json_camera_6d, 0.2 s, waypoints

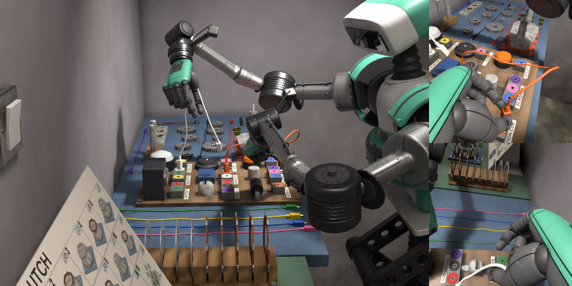R -45 -80 1557, 37 92 14, -35 28 -89, 12, tips 15 27 124, 15 65 125, 7 44 74, -10 40 66, -21 39 60. L 160 37 1544, 55 59 59, 59 23 -78, 1, tips 15 -36 124, 16 -59 125, 6 -45 66, -10 -42 58, -22 -41 53. Base. Camera 591, -2 -96 -29
{"right": {"position": [-0.045, -0.080, 1.557], "rotation": [0.860, -0.278, -0.427, -0.352, 0.282, -0.892], "gripper": 0.012, "thumb": [0.015, 0.027, 0.124], "index": [0.015, 0.065, 0.125], "middle": [0.007, 0.044, 0.074], "ring": [-0.010, 0.040, 0.066], "little": [-0.021, 0.039, 0.060]}, "left": {"position": [0.160, 0.037, 1.544], "rotation": [0.593, -0.774, 0.224, 0.589, 0.227, -0.776], "gripper": 0.001, "thumb": [0.015, -0.036, 0.124], "index": [0.016, -0.059, 0.125], "middle": [0.006, -0.045, 0.066], "ring": [-0.010, -0.042, 0.058], "little": [-0.022, -0.041, 0.053]}, "base": [0.000, 0.000, 0.000]}

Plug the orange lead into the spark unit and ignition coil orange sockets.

{"right": {"position": [-0.044, -0.080, 1.557], "rotation": [0.862, -0.282, -0.422, -0.346, 0.281, -0.895], "gripper": 0.011, "thumb": [0.016, 0.029, 0.124], "index": [0.016, 0.064, 0.125], "middle": [0.007, 0.043, 0.074], "ring": [-0.010, 0.040, 0.065], "little": [-0.021, 0.039, 0.060]}, "left": {"position": [0.157, 0.067, 1.556], "rotation": [0.569, -0.779, 0.264, 0.640, 0.218, -0.737], "gripper": 0.000, "thumb": [0.016, -0.043, 0.122], "index": [0.017, -0.053, 0.123], "middle": [0.006, -0.045, 0.064], "ring": [-0.010, -0.043, 0.056], "little": [-0.022, -0.042, 0.051]}, "base": [0.000, 0.000, 0.000]}
